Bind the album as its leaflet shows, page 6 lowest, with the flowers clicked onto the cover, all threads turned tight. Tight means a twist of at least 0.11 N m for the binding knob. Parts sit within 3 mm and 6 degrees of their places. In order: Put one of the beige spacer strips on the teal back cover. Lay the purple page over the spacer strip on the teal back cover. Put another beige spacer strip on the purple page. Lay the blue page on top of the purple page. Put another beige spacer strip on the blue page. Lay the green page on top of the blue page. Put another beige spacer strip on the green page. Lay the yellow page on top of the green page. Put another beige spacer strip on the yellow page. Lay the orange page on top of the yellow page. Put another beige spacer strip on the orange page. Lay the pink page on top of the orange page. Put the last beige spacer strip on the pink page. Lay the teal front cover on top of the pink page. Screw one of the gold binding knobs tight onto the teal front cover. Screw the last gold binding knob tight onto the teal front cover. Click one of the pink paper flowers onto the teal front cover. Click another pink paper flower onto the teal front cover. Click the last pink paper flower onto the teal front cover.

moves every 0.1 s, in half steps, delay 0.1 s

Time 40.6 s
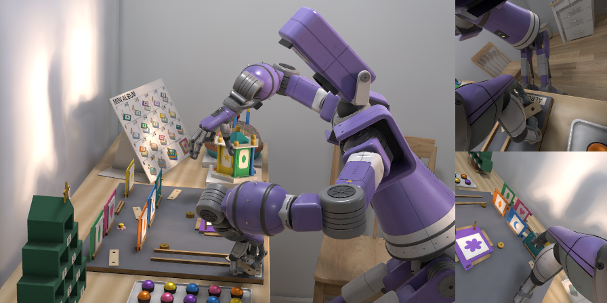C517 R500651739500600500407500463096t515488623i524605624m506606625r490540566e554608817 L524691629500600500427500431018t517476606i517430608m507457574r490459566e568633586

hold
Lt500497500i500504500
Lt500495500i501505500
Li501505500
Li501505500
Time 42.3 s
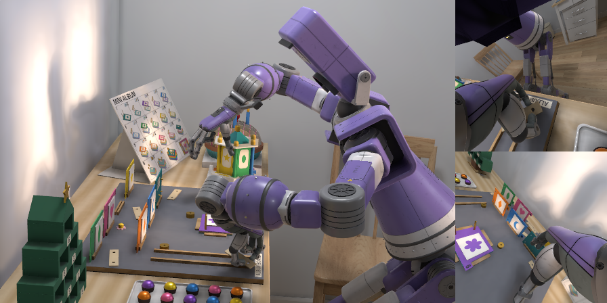C517 R500651739500600500407500463096t515488623i524605624m506606625r490540566e554608817 L523686632501600499430500429007t517470607i518439607m507457568r490459560e567632586

L476472597497464489500e452510524
L473472607495458488500m500499498e447508529
L473470609494458490500t500498498r500499499e448506529
L474472605496460491500t500496497i501504498m500499498
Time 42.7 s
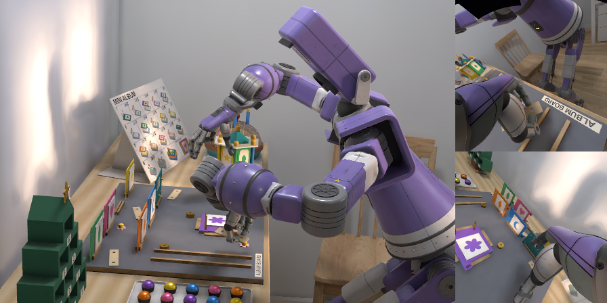C517 R500651739500600500407500463096t515488623i524605624m506606625r490540566e554608817 L518679652509600497451502413007t517470607i518439607m507456565r490458557e558634591

L475474599496460491500i501505498r500499499
L478478589498464491500t500495497i501506498
L480480580498468493500t500494496i501507497
L482488566497474495500
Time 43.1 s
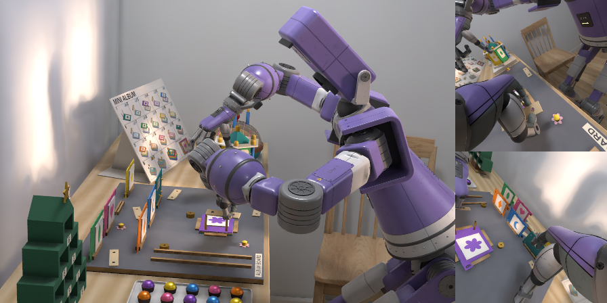C517 R500652739500600500407500463096t515488623i524605624m506606625r490540566e554608817 L513673673517599497478501402007t517470607i518439607m507455563r490457556e546636599

L486500552499480496500t500495496i501506498
L491516533501486498500t500496497i501505499
L497528512t500499497i500502500
L499520502500498500500
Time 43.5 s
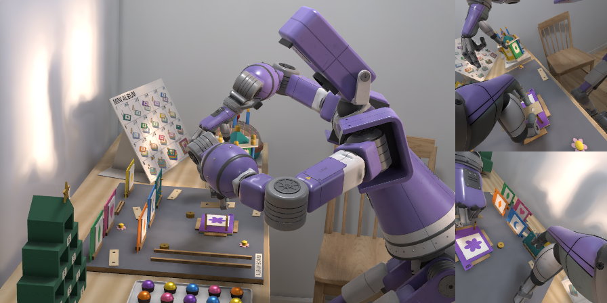C517 R500651739500600500407500463096t515488623i524605624m506606625r490540566e554608817 L510673685521598499494500400007t517469607i518439607m507455563r490457556e541637605

hold
Lm500500501
hold
hold
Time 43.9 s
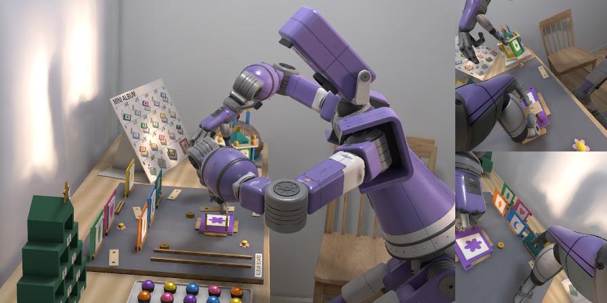C517 R500651739500600500407500463096t515488623i524605624m506606625r490540566e554608817 L510675685521598499494500400008t517470605i518438608m507455563r490457556e541639605

hold
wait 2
L500502500490498506500
L502506501480498511500e491482504
L502508501475498514500
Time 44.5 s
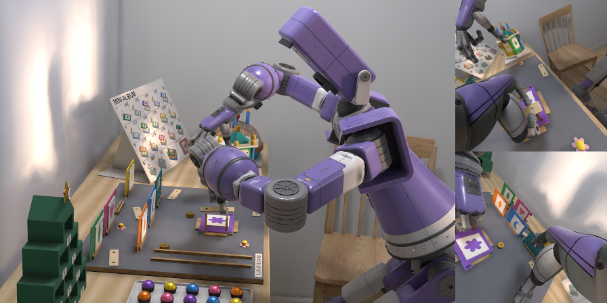C517 R500651739500600500407500463096t515488623i524605624m506606625r490540566e554608817 L510676685518598494495495400008t517470605i518438608m507455564r490457556e541638605

L500506500478496513500
L500506500485498508500
L500508500495500503500
L500510500
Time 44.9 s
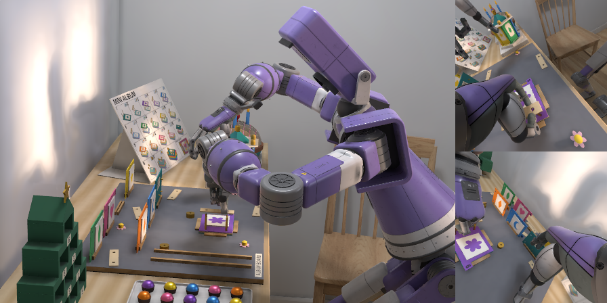C517 R500651739500600500407500463096t515488623i524605624m506606625r490540566e554608817 L510677684511598481498481402008t517470605i518438608m507455564r490457556e538635607

L500512500
L500512500
L500514500
L500514500
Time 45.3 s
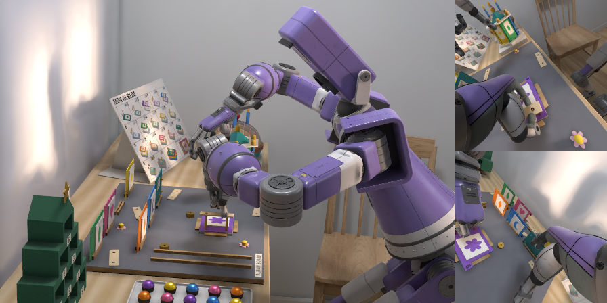C517 R500651739500600500407500463096t515488623i524605624m506606625r490540566e554608817 L510680684511598481498482402008t517470605i518438608m507455564r490457556e538636607

L500514500
L500508500
hold
hold
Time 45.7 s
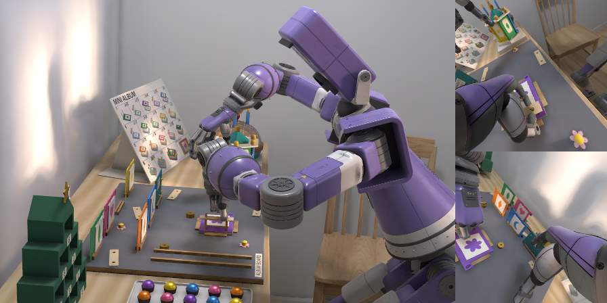C517 R500651739500600500407500463096t515488623i524605624m506606625r490540566e554608817 L510682684511598481498482402008t517470605i518438608m507455564r490457556e539637607

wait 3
L500508500
L500518500
L500524500
L500524500501498498500t500499499
L500522500
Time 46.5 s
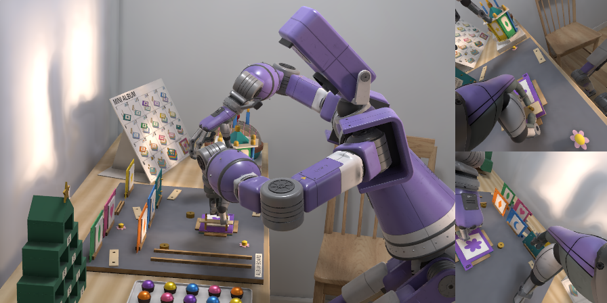C517 R500651739500600500407500463096t515488623i524605624m506606625r490540566e554608817 L510685684511598482498482402008t517470605i518438608m507455564r490457556e539639607

L500518500
L500510500
L501506498i501503499
L501506498498500499500t500497498i501504498m500500499
